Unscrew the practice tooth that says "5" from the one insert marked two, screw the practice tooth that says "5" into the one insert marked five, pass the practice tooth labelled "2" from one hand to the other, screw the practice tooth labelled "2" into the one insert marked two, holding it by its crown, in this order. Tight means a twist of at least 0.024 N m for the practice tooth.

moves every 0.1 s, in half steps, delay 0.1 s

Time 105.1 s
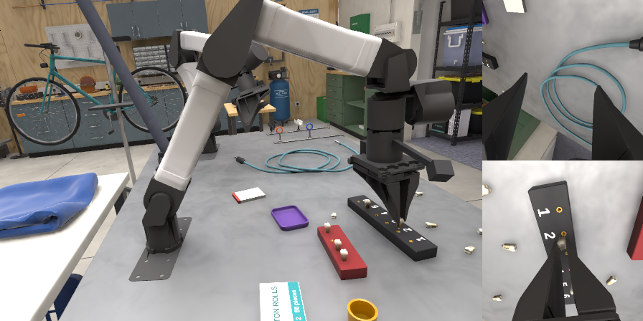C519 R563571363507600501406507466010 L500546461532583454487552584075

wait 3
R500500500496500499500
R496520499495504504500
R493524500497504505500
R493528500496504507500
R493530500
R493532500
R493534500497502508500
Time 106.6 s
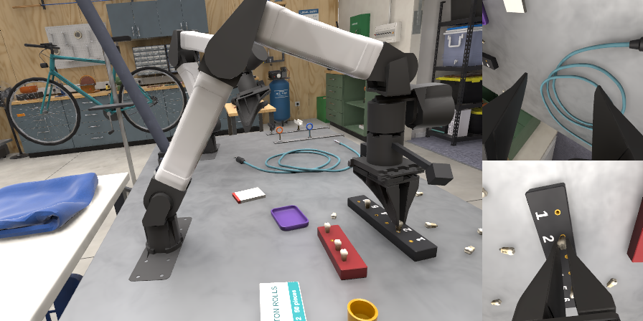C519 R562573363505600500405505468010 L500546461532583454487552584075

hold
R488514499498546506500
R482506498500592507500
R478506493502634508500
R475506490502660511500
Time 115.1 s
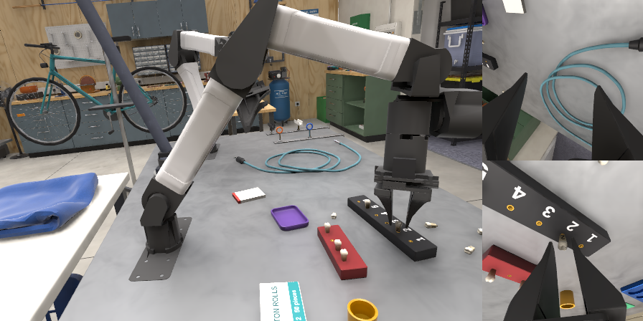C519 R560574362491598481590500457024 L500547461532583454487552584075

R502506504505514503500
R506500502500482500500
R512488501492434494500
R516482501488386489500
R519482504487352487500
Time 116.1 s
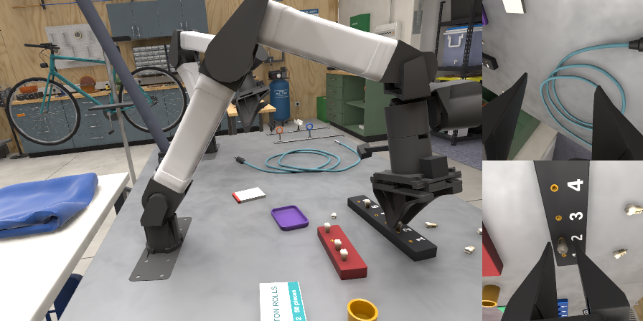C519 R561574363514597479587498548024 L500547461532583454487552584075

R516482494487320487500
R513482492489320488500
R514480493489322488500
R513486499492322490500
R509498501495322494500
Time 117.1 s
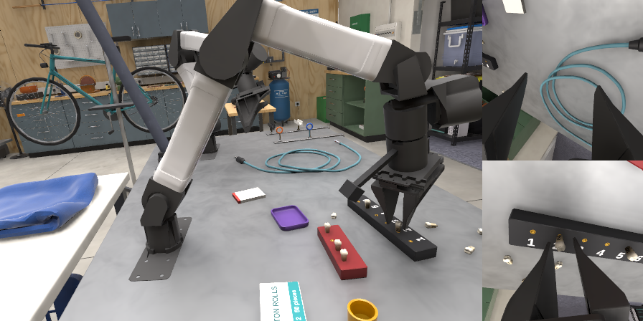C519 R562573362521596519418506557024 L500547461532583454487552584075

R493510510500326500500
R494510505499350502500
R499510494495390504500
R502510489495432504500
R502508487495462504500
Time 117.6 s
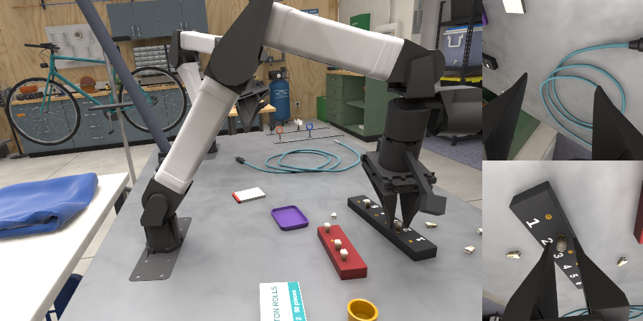C519 R562574362503597525402507483024 L500547461532583454487552584075

R500508486
hold
hold
hold
R500508486495498504485
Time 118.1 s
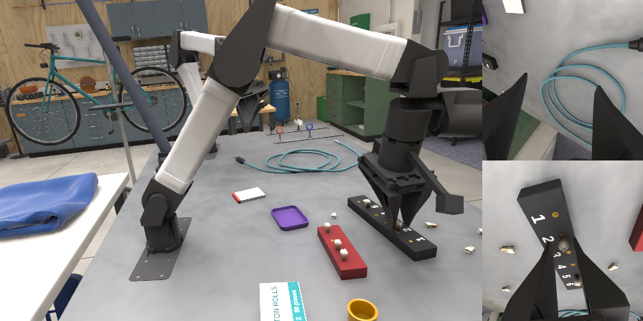C519 R562574362501597525403507475024 L500547461532583454487552584075

hold
hold
R502508487496500502497
hold
hold
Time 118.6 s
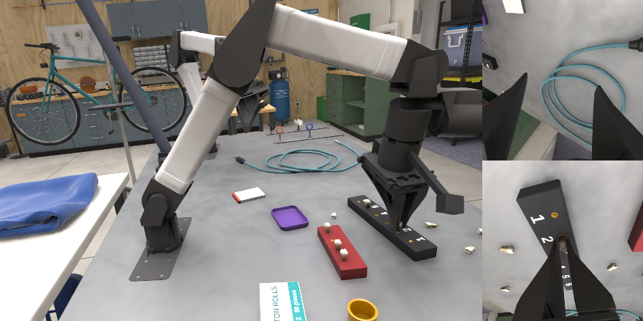C519 R562574362501597525403507475010 L500547461532583454487552584075

R504502491500524500500
R511488498508570496500
R514480497510616492500
R511478491508650491500
R510478485507666490500
R510480485508674491500
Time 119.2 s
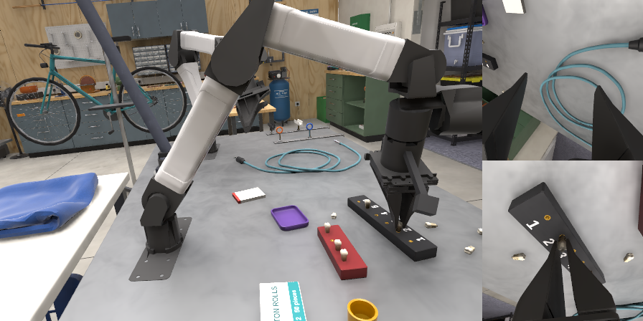C519 R563574362511596524402507517010 L500547461532583454487552584075

R507480486510678490500
R507480486510680490500
R503482488510680490500
R501482488508682491500
R498490489507682493500
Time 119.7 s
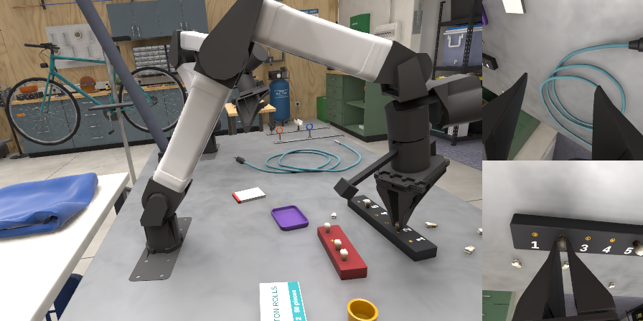C519 R562573361528596509456504590010 L500547461532583454487552584075

R494502491506680499500
R491508492503680502500
R488508492503680502500
R487508494502680504500
R486508493502680504500
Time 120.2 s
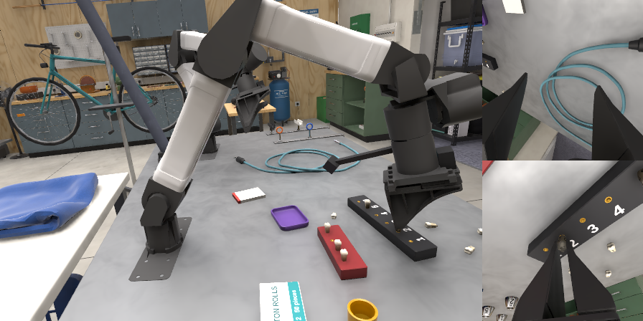C519 R561574360524596486549500587010 L500547461532583454487552584075

R486506495501680506500
R486506495501680506500
R486506500503680507500
R488506507507678507500
R492506509508654506500
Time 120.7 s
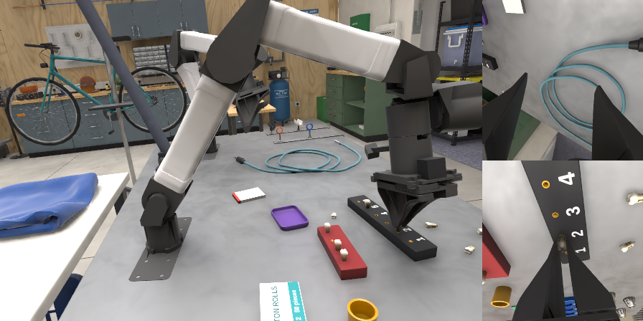C519 R560574361504597477600498509010 L500547461532583454487552584075

R496506509508612506500
R500506507507572504514
R501506506507542504500
hold
hold
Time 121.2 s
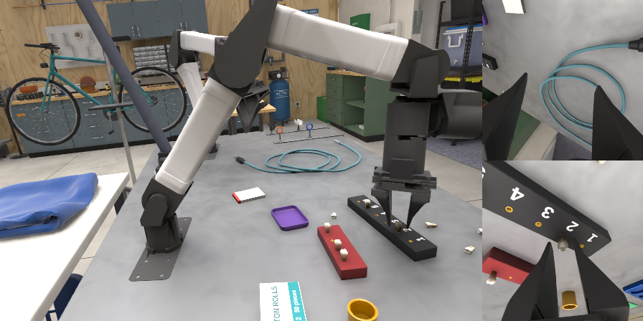C519 R560574362491598481590499456024 L500547461532583454487552584075

R505500503500482500500
R511488502492434494500
R517482504490386490500
R520482506489352488500
R517480507488332485500
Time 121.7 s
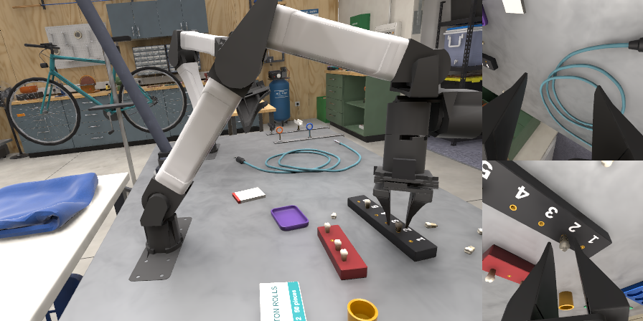C519 R560574363496598479597499477024 L500547461532583454487552584075

R520476506487322484500
R521474502486320485500
R522476500486318485500
R518480495487320487500
R514482490487322487500
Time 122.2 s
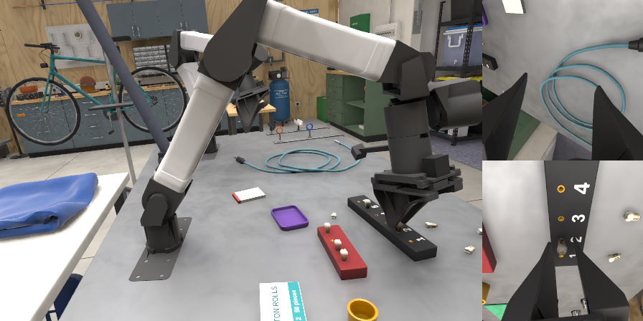C519 R561574363517597480582497557024 L500547461532583454487552584075

R512482489487322487500
R511482491489322488500
R509488497491322489500
R507498500496322495500
R503506502497322498500
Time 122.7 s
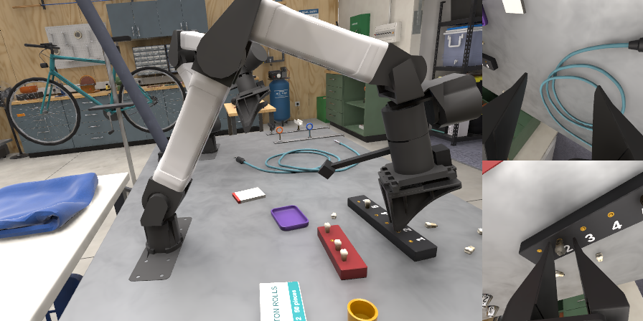C519 R561574362529596501490502600024 L500547461532583454487552584075

R501506503498322499500
R499504504498322499500
R501506506501324498500
R497508508501324498500
R494510508500326500500
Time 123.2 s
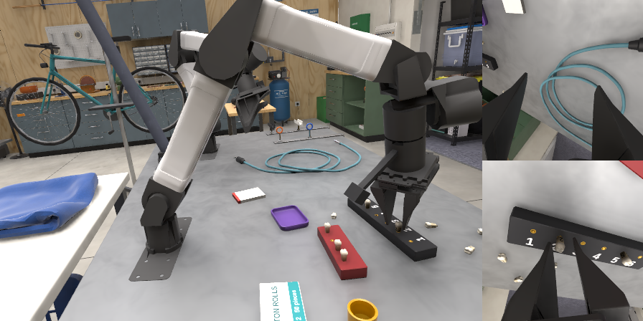C519 R562574361519596521413506549024 L500547461532583454487552584075

R495510504499350502500
R499508494495390504500
R501508488495430504500
R500508486
R500508486495480504500
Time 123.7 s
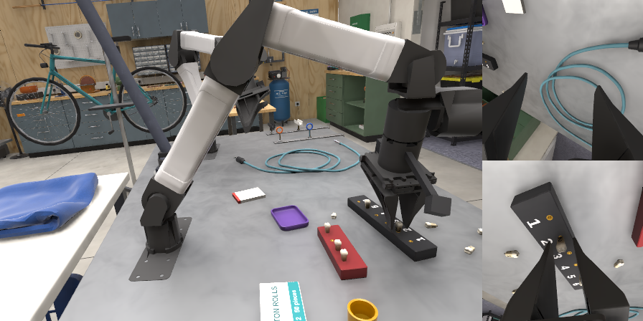C519 R562574362502597525402507481024 L500547461532583454487552584075

hold
hold
hold
R502508487495498504485
hold
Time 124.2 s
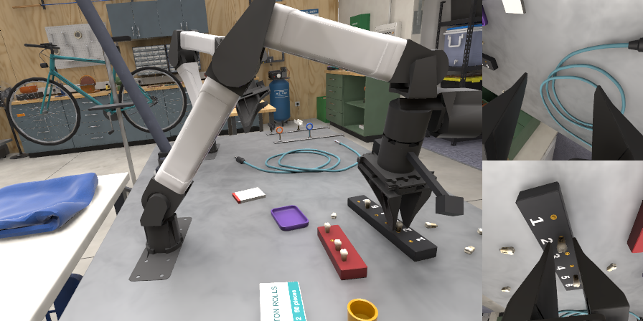C519 R562574362501597525403507475024 L500547461532583454487552584075

hold
R499508487497498505500
R503500492502524501500
R510486500508570496497
R514480505510614492500
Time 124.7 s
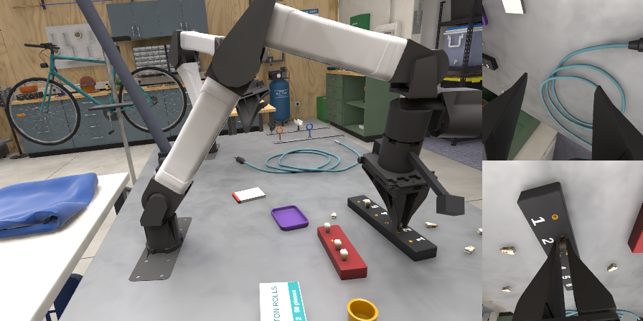C519 R562574362502597525402507481010 L500547461532583454487552584075

R512478503508646491500
R512480503508662491500
R510480500508670491500
R510480500508674491500
R507482500510676490500
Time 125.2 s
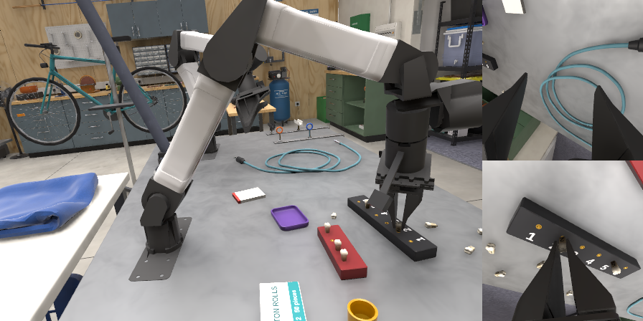C519 R562573361521596518419506559010 L500547461532583454487552584075

R506482502510678490500
R504482501510678490500
R502490501507678493500
R498502503506678499500
R495508504504678501500
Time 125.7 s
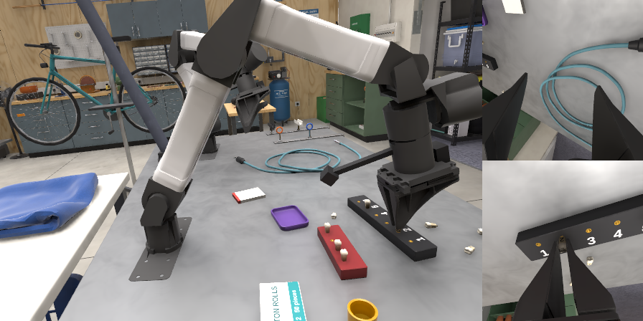C519 R561574361528596497502502600010 L500547461532583454487552584075

R492508504503678502500
R492508504503678502500
R491506506502678504500
R491506506501678503500
R491506506499678504500
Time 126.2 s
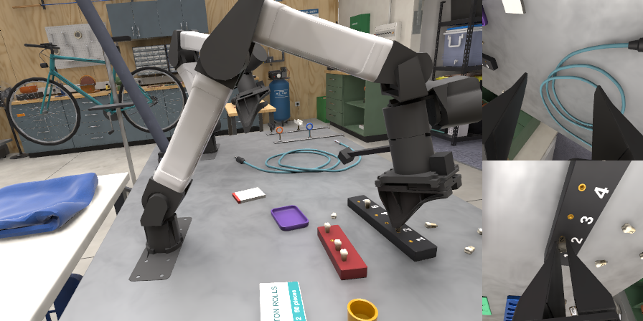C519 R560574362515597479584499555010 L500547461532583454487552584075

R492506509501678506500
R493506517507676507500
R496506519508652506500
R502506518508610506500
R504506515508570503514
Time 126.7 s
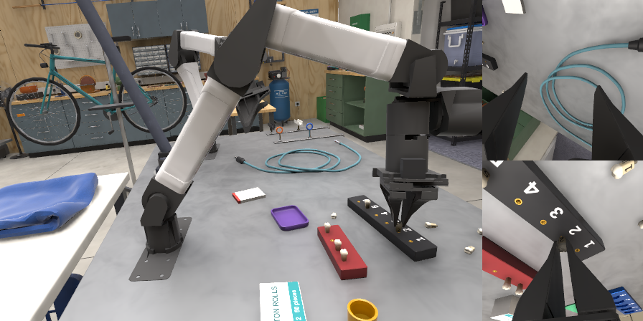C519 R560574363494597478595499469010 L500547461532583454487552584075

hold
R505506513
hold
R507500507500482500500
R510488500493434496500
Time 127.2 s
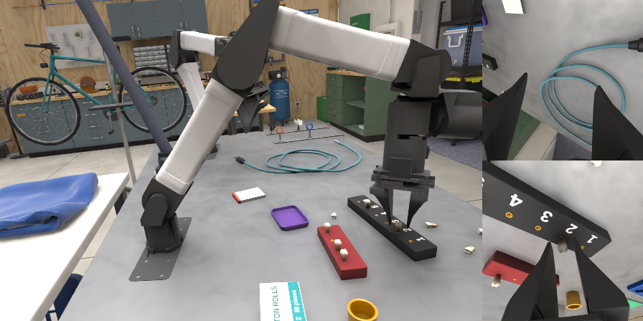C519 R560574363491598480589499455024 L500547461532583454487552584075

R514482497490386490500
R517482500490352486500
R516482501490332486500
R517476500488324485500
R521474495487322484500
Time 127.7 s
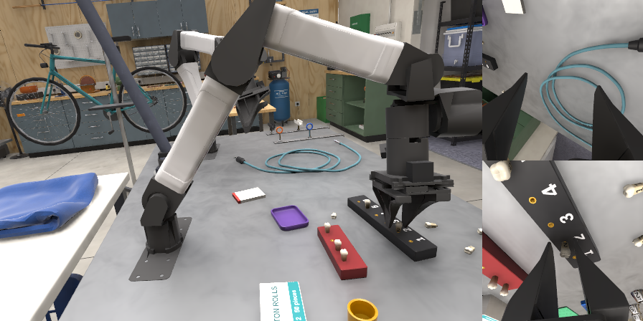C519 R560574363507597478598498522024 L500547461532583454487552584075

R516476487486322485500
R513480485487322487500
R513480487487322487500
R514480493487320487500
R513482495489320488500
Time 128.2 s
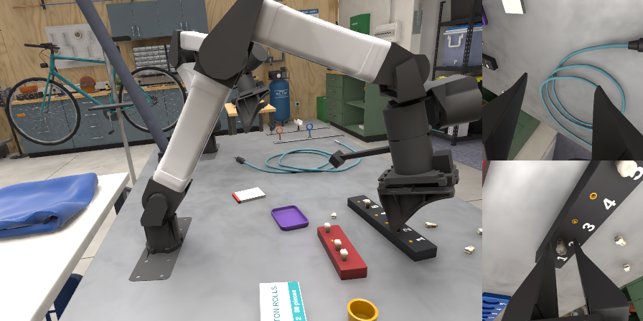C519 R561574362526596490538500593024 L500547461532583454487552584075

R511488498492320490500
R508500498496322495500
R504506501498322496500
R501506503498322499500
R500506507498322499500
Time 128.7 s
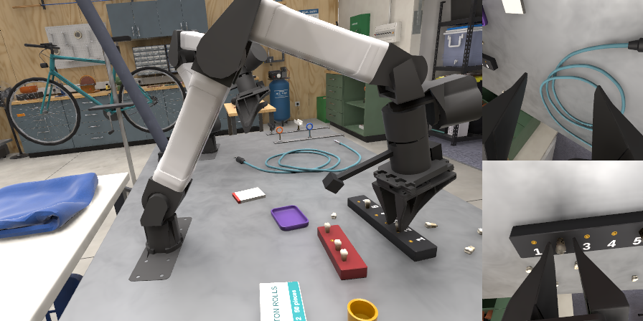C519 R561574361526596512445504584024 L500547461532583454487552584075

R502506508500324500500
R499508509500324500500
R496510509500326500500
R495510504499350502500
R499508494495390504500
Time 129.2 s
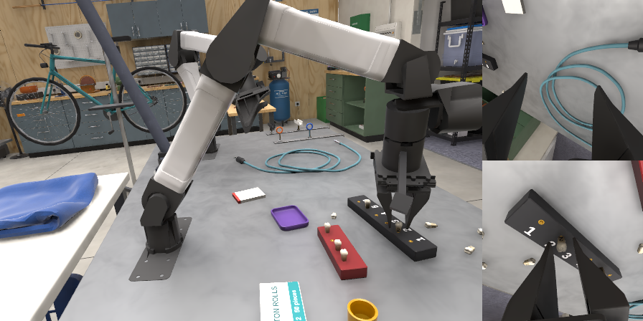C519 R562574362508597525400507504024 L500547461532583454487552584075

R501506488495432504500
R502506487495462504500
hold
hold
hold
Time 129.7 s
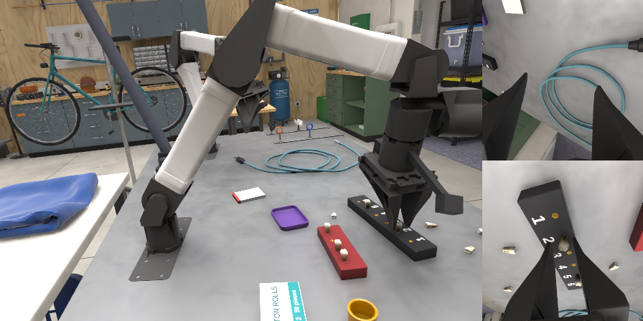C519 R562574362501597525403507476024 L500547461532583454487552584075

hold
R500508486497498505485
hold
hold
hold
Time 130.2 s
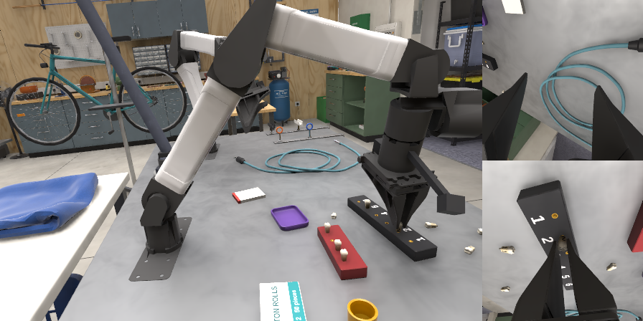C519 R562574362500597525403507475011 L500547461532583454487552584075

R504500491500524500497
R511486498507570493500
R514480497510616490500
R512478489508650488500
R510478485507668490500
R510480485508676491500
